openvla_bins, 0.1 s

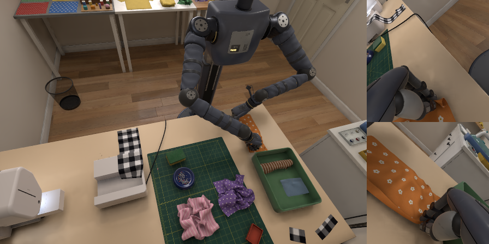R 385 133 1057, 0 61 79, 97 -20 16, 0, tips 15 39 125, 22 51 126, 3 48 126, -13 47 121, -28 49 109. L 333 -28 1171, 0 57 82, 97 -21 15, 0, tips 14 -37 125, 24 -48 125, 3 -48 126, -13 -47 122, -28 -49 109. Base. Camera 1677, 8 -58 -81

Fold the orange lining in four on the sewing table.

128 128 128 128 128 128 0 127 114 131 128 140 130 128 138 129 128 138 129 127 135 128 128 128 128 128 128 128 0 127 142 131 130 116 130 128 119 129 129 122 129 127 122 129 128 128 128
